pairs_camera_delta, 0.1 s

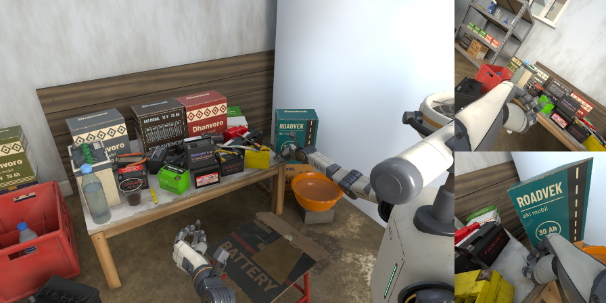R 241 21 1458, -71 35 61, 46 -44 77, 5, tips 15 32 124, 15 61 126, 6 43 75, -10 40 66, -22 39 59. L -87 228 845, 16 -32 94, 97 25 -8, 10, tips 15 -35 124, 23 -60 125, 7 -59 125, -10 -43 56, -22 -42 51. Camera 1107, -3 -86 -51

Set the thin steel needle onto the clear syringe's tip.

R: position x=-2 y=-1 z=+0 grip=-4 thumb thumb_x=+0 thumb_y=+3 thumb_z=-1 index index_x=+0 index_y=-3 index_z=-1 middle middle_x=+0 middle_y=+0 middle_z=-3 ring ring_x=+0 ring_y=+1 ring_z=-2 little little_x=+1 little_y=+0 little_z=-2 | L: grip=-10 thumb thumb_x=+2 thumb_y=-24 thumb_z=-10 index index_x=-2 index_y=+12 index_z=-4 middle middle_x=-2 middle_y=+14 middle_z=-7 ring ring_x=+0 ring_y=+0 ring_z=+0 little little_x=+0 little_y=+0 little_z=+0
